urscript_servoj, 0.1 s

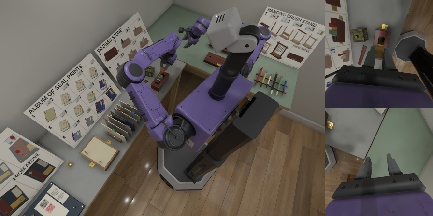R joints 151 85 41 132 47 98 -40, 460 -341 173, 45 -11 -89, 73 -53 44, 44. L joints 116 -2 75 88 80 91 -18, 434 -114 142, 18 2 -98, -96 -22 -17, 24. Torso joints 656. Base. Camera -43 462 949, 31 -39 -87, -72 -69 5
servoj([2.6397, 1.4814, 0.7085, 2.3031, 0.8273, 1.7076, -0.7035]) # right
rq_move(136) # right
servoj([2.0255, -0.0373, 1.3124, 1.5337, 1.3919, 1.5959, -0.3205]) # left
rq_move(190) # left
set_torso([0.656])
set_base([0.000, 0.000, 0.0000])

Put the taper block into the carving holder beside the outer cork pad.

servoj([2.6398, 1.4811, 0.7089, 2.3043, 0.8280, 1.7069, -0.7023]) # right
servoj([1.9999, -0.1086, 1.2840, 1.4701, 1.3735, 1.5912, -0.3015]) # left
rq_move(217) # left
set_base([0.000, 0.000, 0.0003])
